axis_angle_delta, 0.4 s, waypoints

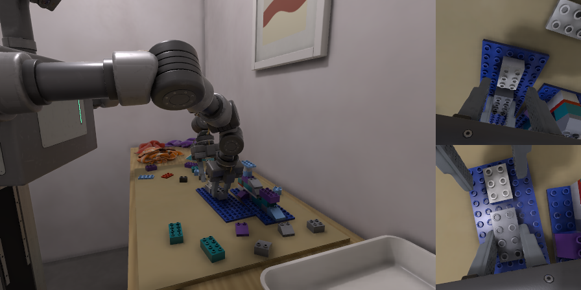R 547 97 42, -13 35 -93, 94 35 0, 31. L 521 169 68, 13 -35 -93, 94 35 0, 50. Base. Camera 486 -653 361, 7 98 -20, 100 -8 -1

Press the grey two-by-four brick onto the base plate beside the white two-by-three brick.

right position: 0.0 0.1 -1.3; gripper: 2.1
left position: 0.0 0.0 -1.9
base: 0.0 0.0 0.0
